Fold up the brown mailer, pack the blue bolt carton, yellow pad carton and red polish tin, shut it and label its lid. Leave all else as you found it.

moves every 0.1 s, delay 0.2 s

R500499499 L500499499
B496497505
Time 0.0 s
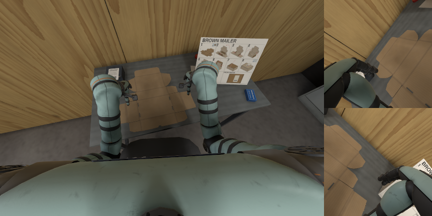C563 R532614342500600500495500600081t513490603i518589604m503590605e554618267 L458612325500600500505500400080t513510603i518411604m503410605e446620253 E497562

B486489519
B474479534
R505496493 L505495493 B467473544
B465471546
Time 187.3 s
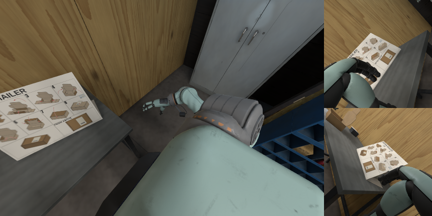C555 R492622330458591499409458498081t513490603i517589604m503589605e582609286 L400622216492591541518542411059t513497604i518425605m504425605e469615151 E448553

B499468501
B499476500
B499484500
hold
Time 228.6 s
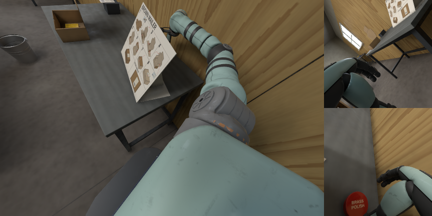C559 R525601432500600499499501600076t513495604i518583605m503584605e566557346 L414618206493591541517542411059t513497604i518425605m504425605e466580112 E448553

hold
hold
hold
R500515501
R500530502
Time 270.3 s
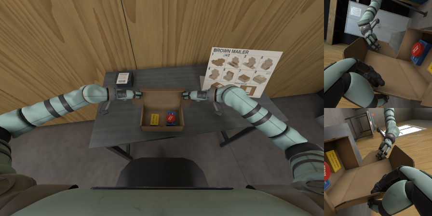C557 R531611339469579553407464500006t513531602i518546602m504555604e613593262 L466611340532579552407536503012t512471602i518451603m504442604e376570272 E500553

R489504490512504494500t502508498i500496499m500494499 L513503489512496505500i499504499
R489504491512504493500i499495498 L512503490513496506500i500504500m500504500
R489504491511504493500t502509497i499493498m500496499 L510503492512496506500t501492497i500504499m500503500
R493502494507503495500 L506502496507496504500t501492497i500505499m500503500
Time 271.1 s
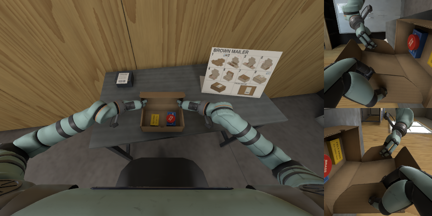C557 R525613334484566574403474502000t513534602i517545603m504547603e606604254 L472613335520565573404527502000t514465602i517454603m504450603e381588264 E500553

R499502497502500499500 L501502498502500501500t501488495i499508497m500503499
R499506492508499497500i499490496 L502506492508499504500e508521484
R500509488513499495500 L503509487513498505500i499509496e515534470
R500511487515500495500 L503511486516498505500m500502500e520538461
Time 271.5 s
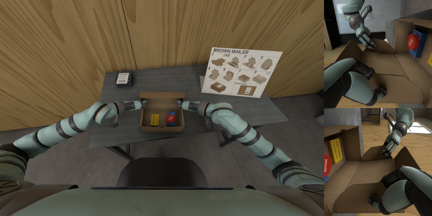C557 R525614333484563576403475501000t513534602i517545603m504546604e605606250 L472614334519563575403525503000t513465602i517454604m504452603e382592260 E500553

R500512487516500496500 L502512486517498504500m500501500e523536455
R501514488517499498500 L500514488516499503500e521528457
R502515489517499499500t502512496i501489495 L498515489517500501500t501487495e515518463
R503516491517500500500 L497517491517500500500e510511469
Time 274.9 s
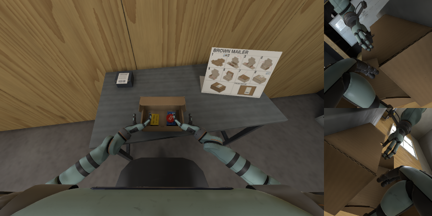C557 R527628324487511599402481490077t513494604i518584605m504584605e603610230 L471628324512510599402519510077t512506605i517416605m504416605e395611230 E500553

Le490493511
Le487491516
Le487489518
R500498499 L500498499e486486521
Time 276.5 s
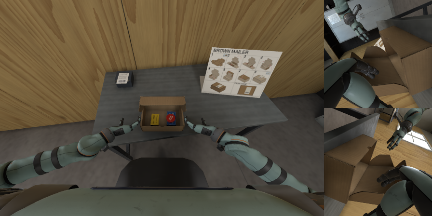C557 R542620314491547588401486498077t513494604i518584605m504584605e617596223 L457620314509546588401515503077t512506605i517416605m504416605e369576246 E500553

R514488508482501497500 L487486505482498503500
R511491512482500497500e515474535 L491484506482498502500
R508495518482499498500 L496482507483495501500
R504498524482499501500 L502479508485491499500
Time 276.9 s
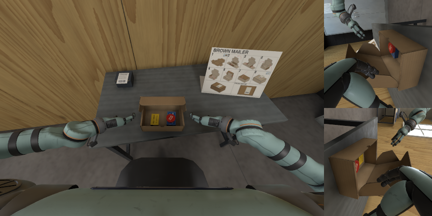C557 R548616318495570571400490502077t513494604i518584605m504584605e625585237 L451615317504568573401510496077t512506605i517416605m504416605e366555257 E500553

R502500529482498502500 L506477508485489498500
R501501532482498502500 L509475509486489498500
R500502533482498502500 L511474509486488498500
R499503533482498502500 L512475508486488497500
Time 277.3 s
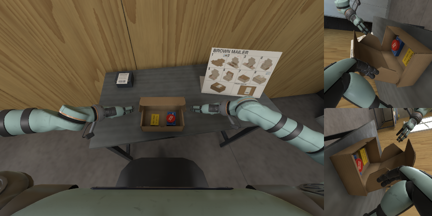C557 R549618330492587549401489503077t513494604i518584605m504584605e625577257 L453606320496583556403509479077t512506605i517416605m504416605e369545266 E500553

R498503532482498502500 L512475508486489497500
R496503532482498502500 L511474509486489498500
R492504529483498501500 L512476509486488498500
R484506525485498501500 L514479508486488498500
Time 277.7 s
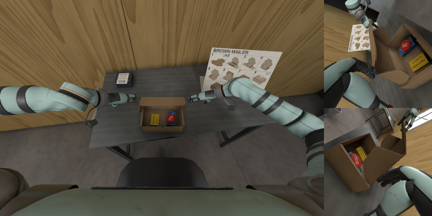C557 R548620344488597522401487503077t513494604i518584605m504584605e616577275 L458596324490593535408505460077t512506605i517416605m504416605e374538275 E500553

R474510519488499500500 L517483507488487498500
R464514513493500498500 L521490505491486498500
R456515509496500498500 L526497504492484499500
R452516506496500498500 L530502503493483499500
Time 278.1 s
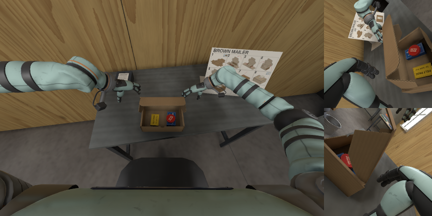C557 R537625352488599503401487503077t513494604i518584605m504584605e601579290 L466589326488598515418499442077t512506605i517416605m504416605e382535285 E500553

R451517506496500498500 L532505503493484499500e536497532
R450517506497500498500 L533506503493484499500e539498530
R459514504498500498500 L533505503494483499500
R480506501 L532505502494483500500
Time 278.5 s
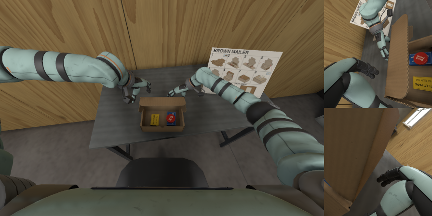C557 R516633356490599496400490503077t513494604i518584605m504584605e582582299 L479592328487599500436491424077t512506605i517416605m504416605e397534300 E500553

R495500499 L532505502493484500500
L534506502494484499500
L527505501495486499500
L513501500
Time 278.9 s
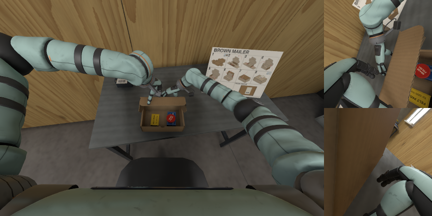C557 R510635356491599495400491503077t513494604i518584605m504584605e577582300 L494595329489598486457482411077t512506605i517416605m504416605e415532309 E500553

hold
hold
hold
hold
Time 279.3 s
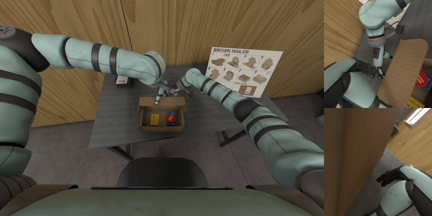C557 R510635356491599495400491503077t513494604i518584605m504584605e577582300 L497595329490598483463481409077t512506605i517416605m504416605e419532310 E500553

hold
R501498499 L501499500
hold
R500498498 L500499499
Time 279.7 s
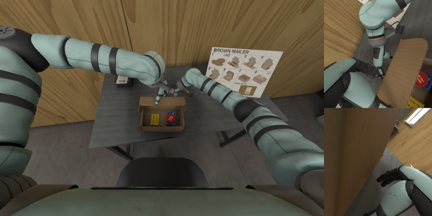C557 R510635356491599495400491503077t513494604i518584605m504584605e577582300 L497595329490598483463481409077t512506605i517416605m504416605e419532310 E500553

hold
hold
R491506496499500500500 L499506497501500500500
R482513493498500500500 L499514495502500500500
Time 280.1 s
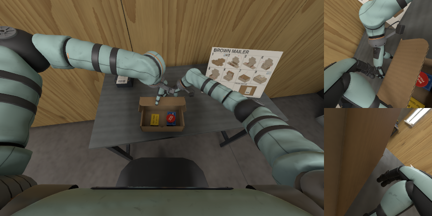C557 R511635356491600495400491503077t513494604i518584605m504584605e577582300 L497595329490598483462481409077t512506605i517416605m504416605e420532310 E500553

R482513492498500500500 L499518490503500500500
R486509491498500500500 L499518484504500500500
R492505490 L500518482504500500500
R498501490 L500518482505500500500
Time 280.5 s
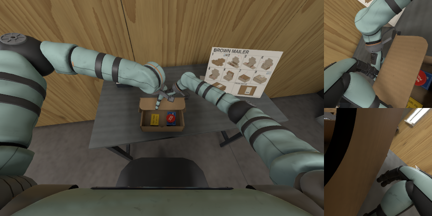C557 R504641353491599492400491503077t513494604i518584605m504584605e572585300 L497603325490599488463485409078t512506605i517415605m504416605e420537310 E500553

R500498493 L500518485507500500500t501500500i501503501
L500517490510500500500i501505501
L500516494511500500500
L499515497512500500500i502506502
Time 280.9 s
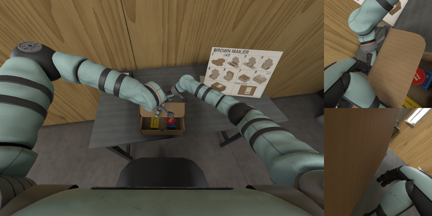C557 R503641351491599492400491503077t513494604i518584605m504584605e573586299 L497610321491600499463496407080t512507604i517412604m504415605e422542312 E500553

L499515500509500501500i502508503
L500516504505500501500t500496501m500501501
L500517505i501510503
L499517505t499495501i501510502
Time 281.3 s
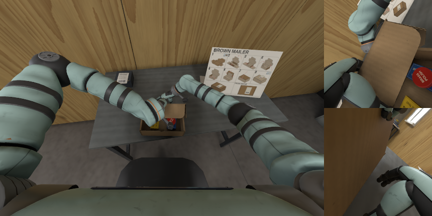C557 R503641351491599492400491503077t513494604i518584605m504584605e573586299 L497616322491599513463509407080t514509604i518411604m504415605e425548312 E500553

L499518504500501501500t499495501i501510502
R500499499 L498519504i501509502
L498515504499500501500t498494502i502512503
hold
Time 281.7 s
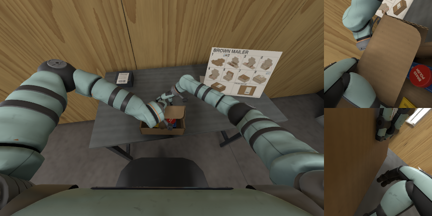C557 R503641351491599492400491503077t513494604i518584605m504584605e573586300 L497622325491598515463510408080t514508604i518414605m504415605e425553313 E500553

Lt498494502i501510502
L500501498
Lt499494502i500509502
hold
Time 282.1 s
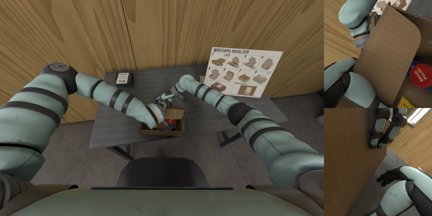C557 R503641351491599492400491503077t513494604i518584605m504584605e573586299 L497623325491598515463511408078t512506605i518415605m504415605e425554312 E500553

L500502496499501501500
L499504490501502501500
L499506485502503501500
L499507483502503501500t500497500
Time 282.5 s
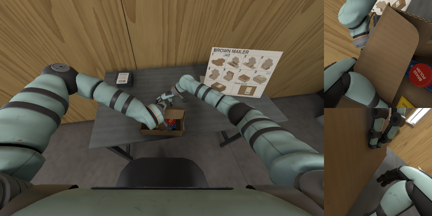C557 R503641351491599492400491503077t513494604i518584605m504584605e573586299 L497624323491598517462512408076t512504605i517414605m504415605e425555311 E500553

L499507484t500498500i501511502e503507499
L498508485498501501500i501512502e503505499
L499508488493501501500t499499500i501513503
L499505493486501502500i501515503
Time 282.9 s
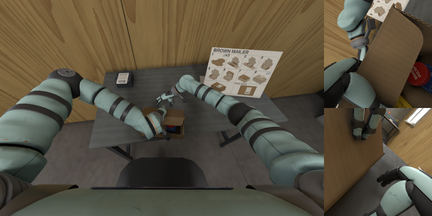C557 R503642351491599492400491503077t513494604i518584605m504584605e573586299 L497627318492598520460515410079t513505605i517411604m504414605e426559311 E500553

L499503496480500503500i502518504m500504500
L500503498477500502500i503521505m501507501
L500505498479501502500i503525506m502510502
L500508497483501502500i503526505m503511502
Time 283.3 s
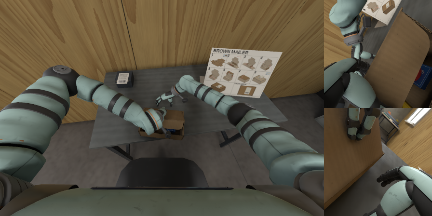C556 R503642351491599492400491503077t513494604i518584605m504584605e573586300 L497626316492600501459497409080t514508604i515407602m501408603e424554312 E500553

L500513495t497493502i504528506m503514503
L500517493t497492502i504530505m504516503
L500520491491501503500t497489503i504532505m504517503
L500522492490502504500t497487503i504534505m504519503
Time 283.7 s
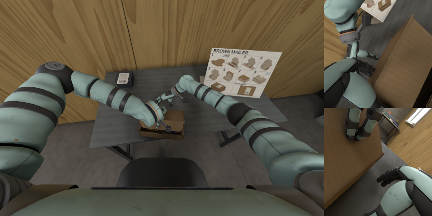C556 R503642351491599492400491503077t513494604i518584605m504584605e573586301 L498626316493600495460493409080t514512603i515406602m500407603e423554312 E500553

L499523492t497486503i504536505m505521504
L499524493t497485504i504538505m505523504
L500524494t496485503i505541504m506526504
L502500502500500500500i505542504m506527504
